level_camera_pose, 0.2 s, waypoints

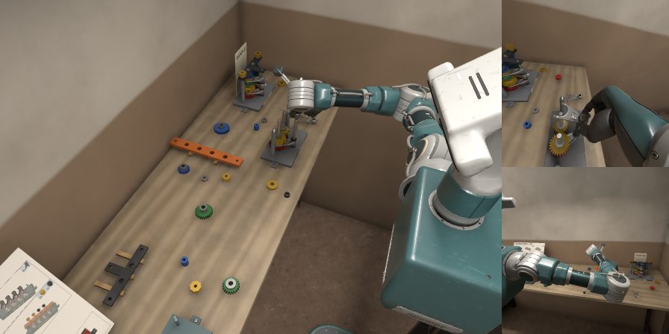R 148 759 927, -26 92 31, 75 -1 66, 7, tips 17 31 124, 15 62 125, 7 45 63, -10 43 56, -22 42 50. Base. Camera 924, 0 74 67, 100 0 0
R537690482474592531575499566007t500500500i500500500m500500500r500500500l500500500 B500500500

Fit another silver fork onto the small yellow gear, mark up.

R537690482475591533576498564000t501514496i502486495
